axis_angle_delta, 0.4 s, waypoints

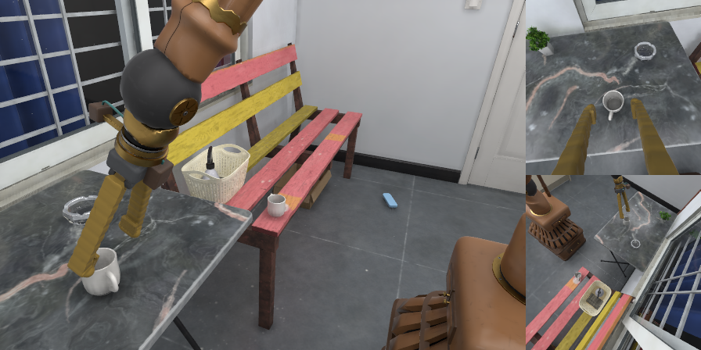R 785 402 855, 47 1 -88, 2 -100 0, 90. Camera 349 752 1249, 35 -82 -46, -92 -40 2

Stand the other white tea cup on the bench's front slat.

position: 3.9 0.0 -7.4; rotation: 0.45 -0.87 -0.21 0.1
